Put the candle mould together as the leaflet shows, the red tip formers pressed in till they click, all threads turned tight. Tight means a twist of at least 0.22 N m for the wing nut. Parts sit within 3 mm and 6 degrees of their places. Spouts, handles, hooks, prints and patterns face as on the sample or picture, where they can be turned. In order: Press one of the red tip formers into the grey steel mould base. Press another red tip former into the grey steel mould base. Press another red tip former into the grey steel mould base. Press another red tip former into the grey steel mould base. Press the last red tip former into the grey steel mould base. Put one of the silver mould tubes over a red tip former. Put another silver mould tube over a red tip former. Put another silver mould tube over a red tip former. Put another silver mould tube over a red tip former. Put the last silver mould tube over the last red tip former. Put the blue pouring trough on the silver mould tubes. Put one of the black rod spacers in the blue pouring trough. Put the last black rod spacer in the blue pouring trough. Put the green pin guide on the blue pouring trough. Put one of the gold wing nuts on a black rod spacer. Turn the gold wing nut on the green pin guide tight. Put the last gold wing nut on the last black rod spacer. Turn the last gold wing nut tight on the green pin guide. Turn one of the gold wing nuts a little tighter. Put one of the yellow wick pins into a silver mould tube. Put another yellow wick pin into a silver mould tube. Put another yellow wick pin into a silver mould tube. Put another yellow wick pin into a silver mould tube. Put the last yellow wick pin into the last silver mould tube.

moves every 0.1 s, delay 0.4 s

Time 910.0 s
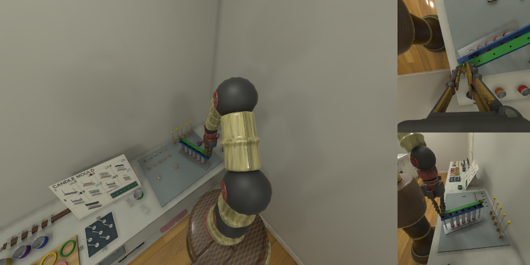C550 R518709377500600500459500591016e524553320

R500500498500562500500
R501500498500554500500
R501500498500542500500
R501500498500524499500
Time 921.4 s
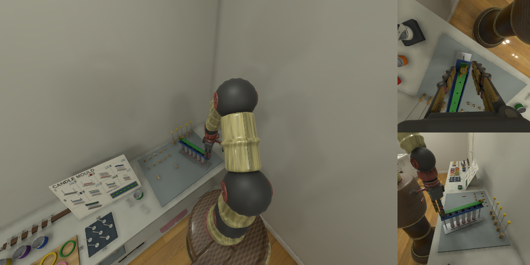C550 R518710377500600500477500403045e524553319

R500498498500439500500
R500498498500447500500
R500499498500459500500
R500499498500476500500
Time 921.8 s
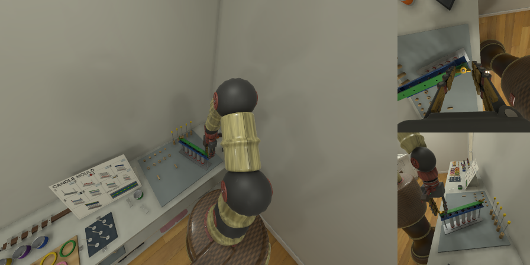C550 R518710377500600500561500421045e524553320

hold
R500498499
hold
hold
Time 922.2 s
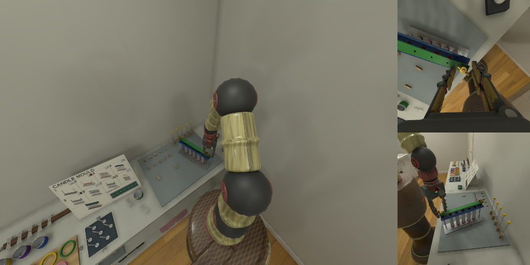C550 R518710377500600500599500484045e524553320

hold
R500499498501499500465
R500499498501498500500
hold
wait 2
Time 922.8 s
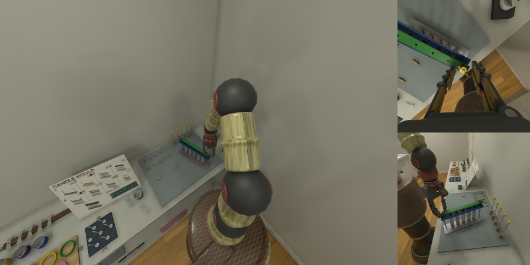C550 R518710377500600500600500492045e524553320

R500498499500503500500
R500498499500516500500
R499498499500533500500
R500498499500548500500
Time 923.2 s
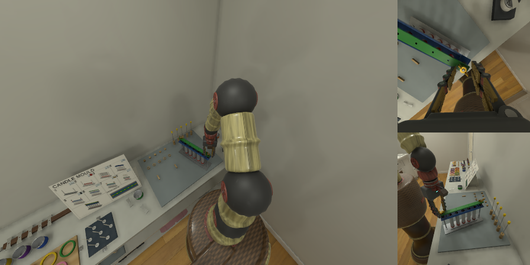C550 R518710377500600501600500494040e524553319

R501498498500558500500
R501498498500562500500
R501498498500563500493
R501498497500563500500
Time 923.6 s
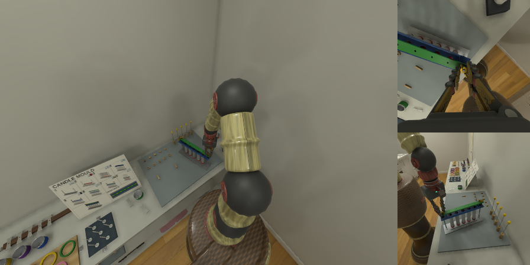C550 R518710377500600500596500472016e524553319

R501498497500563500500
R501498497500563500500
R500498497500563500500
R500498497500563500500
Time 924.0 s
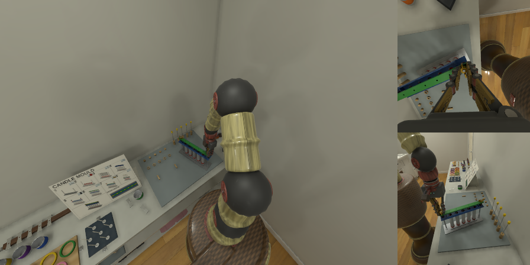C550 R518710377500600500542500409015e524553319

R500498497500562500500
R500498497500562500500
R500498498500563500500
R500498498500563500500
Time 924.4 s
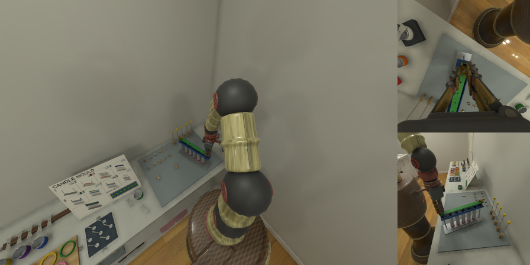C550 R518710377500600500455500411015e524553319

R500498498500563500500
R500498498500563500500
R500498498500563500500
R500498498500563500500
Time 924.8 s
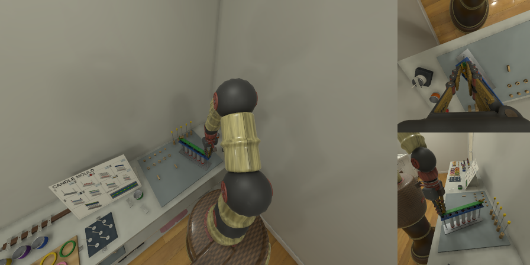C550 R518710377500600500402500478015e524553319

R500498498500562500500
R500498498500562500500
R500498498500563500500
R500498498500563500500
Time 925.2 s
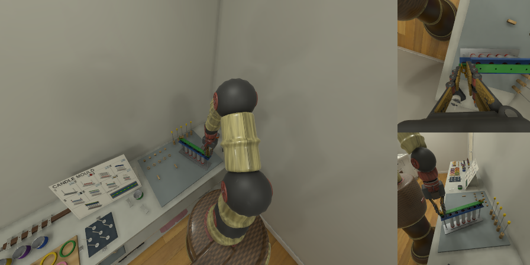C550 R518710377500600500422500563015e524554319

R500498498500563500500
R501498498500563500500
R501498498500561500500
R501498498500554500500
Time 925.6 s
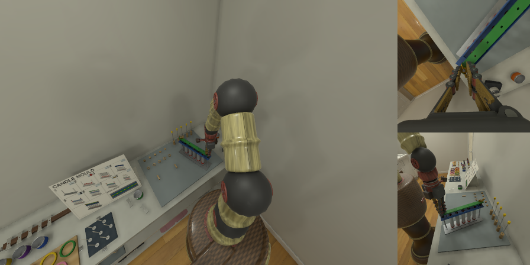C550 R518710377500600500500500600015e524553319

R501498498500544500500
R501498498500526500500
R501498498500510500500
hold
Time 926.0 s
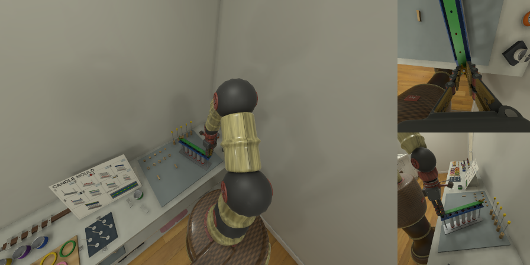C550 R518710377500600500578500563015e524553319

hold
R501498498500498500530
R501498498500497500500
hold
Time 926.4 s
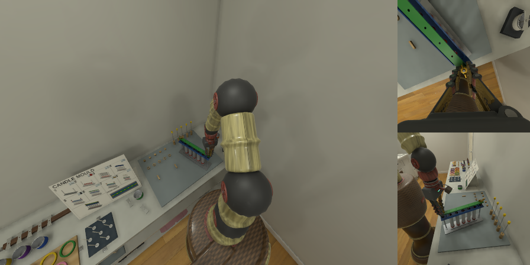C550 R518710377500600500597500526015e524553319

hold
hold
R500498499500497500500
R499499499500484500500
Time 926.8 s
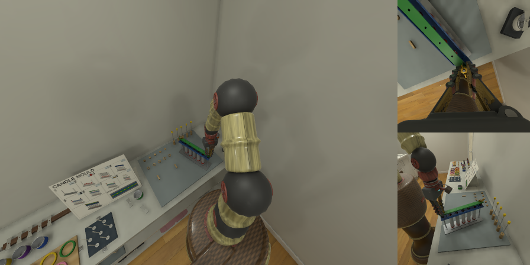C550 R518710377500600500596500527015e524553319

R499499499500469500500
R500499499500453500500
R500498499500443500500
R500498498500439500500
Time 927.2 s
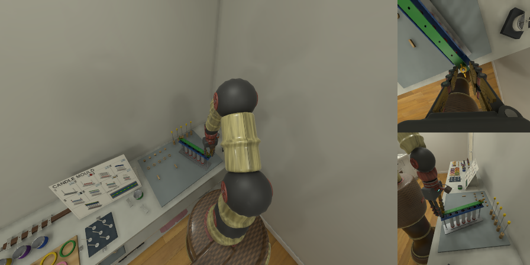C550 R518710377500600500596500529036e524553320

R500498498500438500500
R500499498500437500500
R500499499500437500500
R500498499500438500500
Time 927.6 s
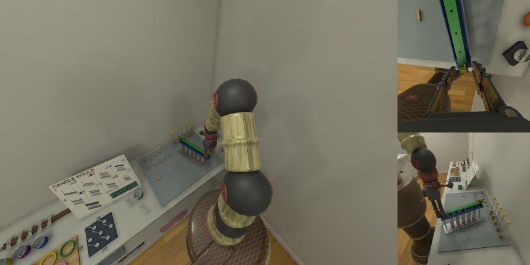C550 R518710377500600500562500578045e524554320

R500498499500438500500
R500498498500437500500
R500499498500437500500
R500498499500438500500
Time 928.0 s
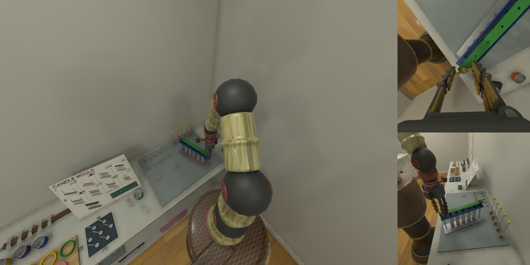C550 R518710377500600500478500597045e524554320

R500498499500438500500
R500498499500438500500
R500499498500437500500
R500499498500437500500
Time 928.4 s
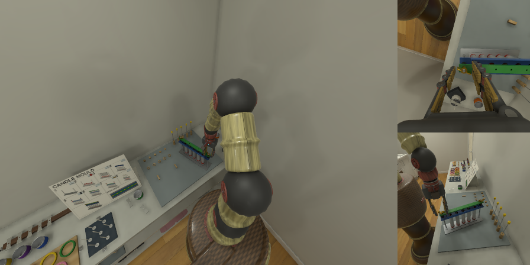C550 R518710377500600500410500544045e524554320

R500499498500438500500
R500498499500438500500
R500498499500437500500
R500498499500437500500
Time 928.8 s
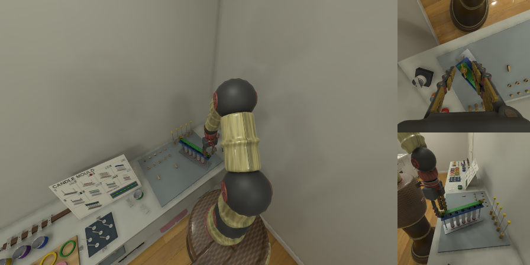C550 R518710377500600500410500457045e524553320

R500499498500438500500
R500499498500438500500
R500499498500438500500
R500498499500437500500
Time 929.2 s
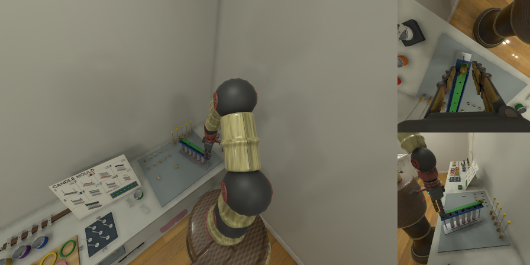C550 R518710377500600500477500403045e524554320

R500498499500439500500
R500498499500447500500
R500499498500458500500
R500498498501476500500
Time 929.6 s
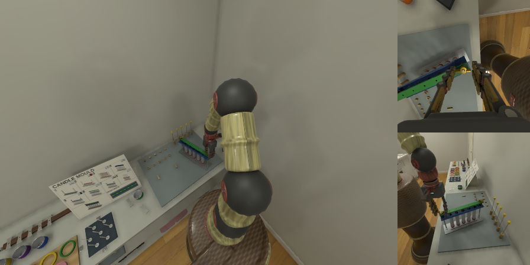C550 R518710377500600500561500421045e524554320

R500498498501491500500
hold
hold
R500499499500500500464
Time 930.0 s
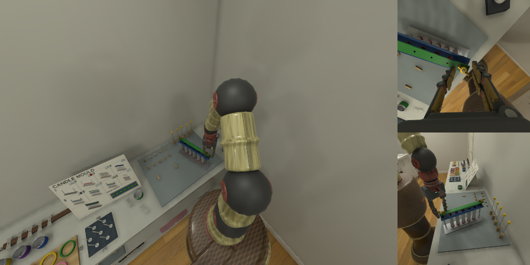C550 R518710377500600500599500484045e524554320

R500499499500499500500
hold
R500498498500499500500
hold
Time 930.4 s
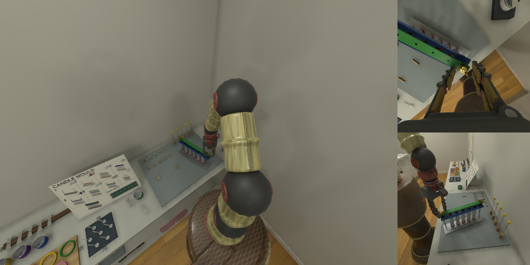C550 R518710377500600501600500492045e524553319

R500498498500503500500
R500499499500517500500
R500499499500533500500
R499498500500548500500
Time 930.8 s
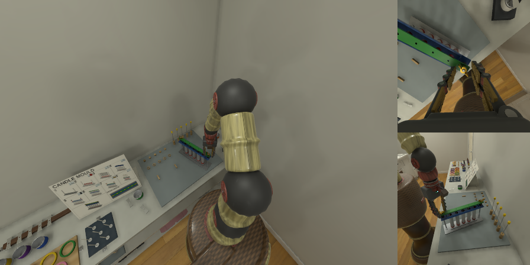C550 R518710377500600500600500494040e524553319

R501498498500558500500
R501498498500562500500
R501498498500563500493
R501498498500563500500
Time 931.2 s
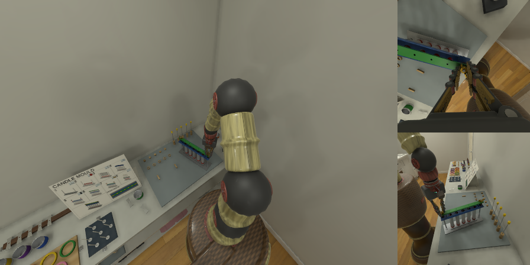C550 R518710377500600500593500464016e524554320

R501498497500563500500
R501498497500562500500
R501498497500562500500
R500498497500563500500
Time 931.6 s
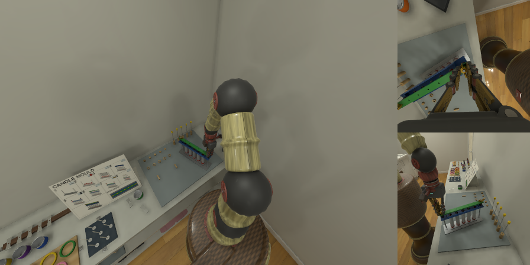C550 R518711377500600500531500405015e524554319

R500498497500563500500
R500498497500563500500
R500498497500563500500
R500498498500563500500
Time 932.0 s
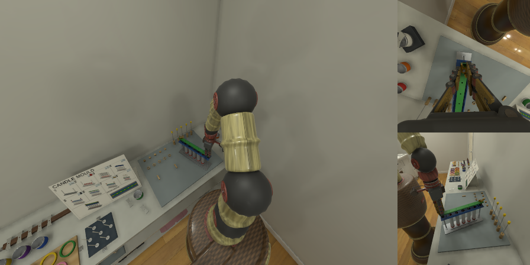C550 R518711377500600500446500416015e524554319

R500498498500562500500
R500498498500562500500
R500498498500563500500
R500498498500563500500
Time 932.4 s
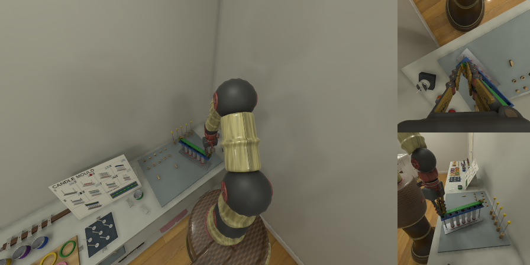C550 R518711377500600500401500490015e524554319

R500498498500563500500
R500498498500563500500
R500498498500563500500
R500498498500562500500
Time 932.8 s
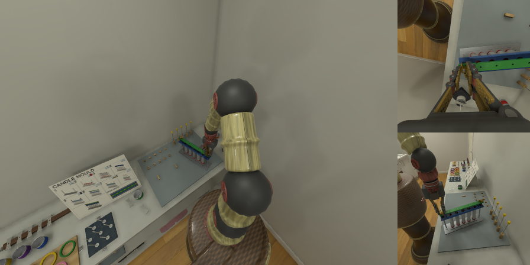C550 R518711377500600500430500571015e524554320

R500498498500562500500
R500498498500563500500
R500498498500562500500
R501498498500554500500
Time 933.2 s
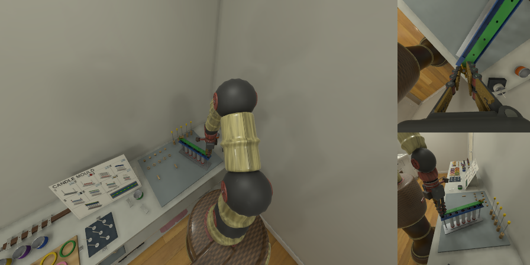C550 R518711377500600500512500599015e524554319

R501498498500544500500
R501498498500526500500
R501498498500510500500
hold
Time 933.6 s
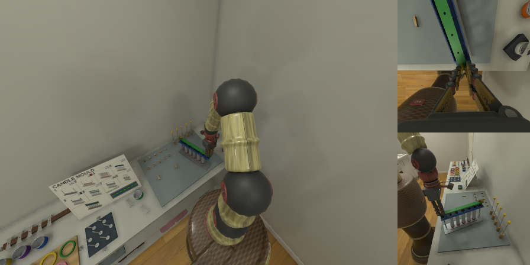C550 R518711377500600500584500555015e524554319

hold
R501498498500498500530
R501498498500497500500
hold
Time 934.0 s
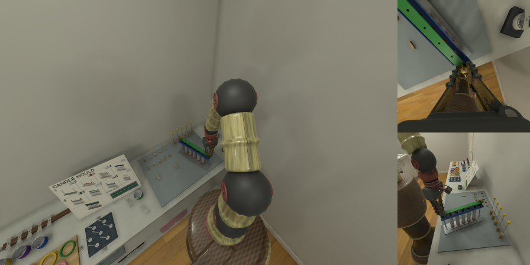C550 R518711377500600500597500526015e524554319

hold
hold
R500498499500497500500
R500499499500484500500
R499499499500469500500
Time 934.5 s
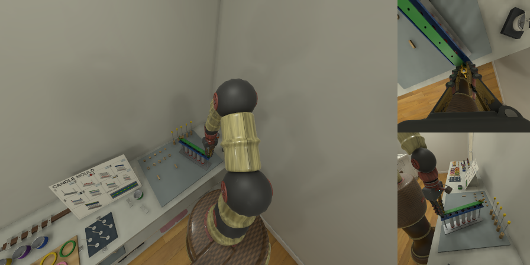C550 R518711377500600500596500528015e524554319

R499499499500453500500
R500498499500443500500
R500498499500438500500
R500498498500438500500
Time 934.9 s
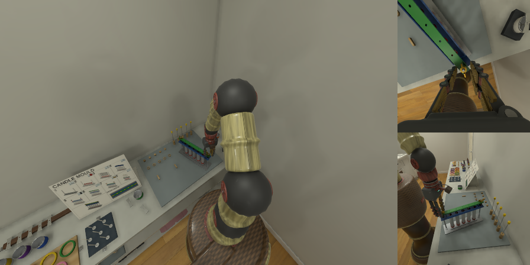C550 R518711377500600500593500536041e524554320

R500498498500438500500
R500499498500438500500
R500500498500437500500
R500499498500437500500
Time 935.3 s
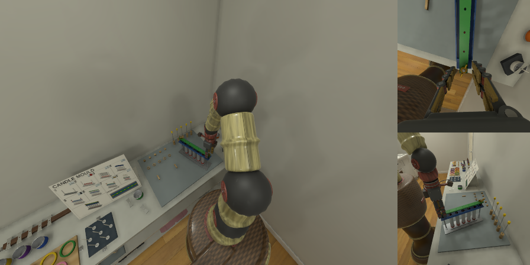C550 R518711377500600500543500590045e524554320

R500499498500437500500
R500499498500438500500
R500499498500438500500
R500499498500437500500
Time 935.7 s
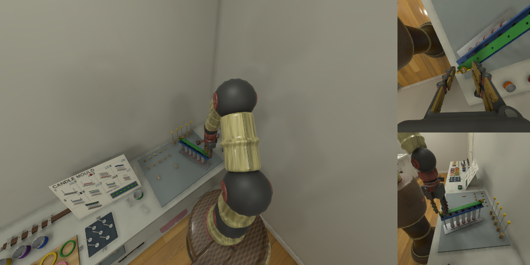C550 R518711377500600500457500590046e524554320

R500499499500437499500
R500499499500437499500
R500499498500438500500
R500499498499438500500
